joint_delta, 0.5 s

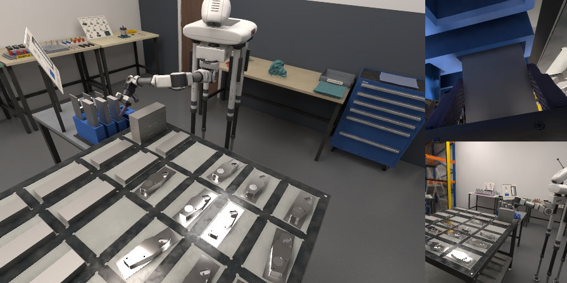R joints 4 102 103 103 127 79 80, 690 -449 73, 68 -18 -71, 26 97 0, 75. Torso joints 676. Base. Camera 1751 503 820, -78 -23 -58, -32 94 6

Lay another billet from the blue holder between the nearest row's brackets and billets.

R488537454503452520532490
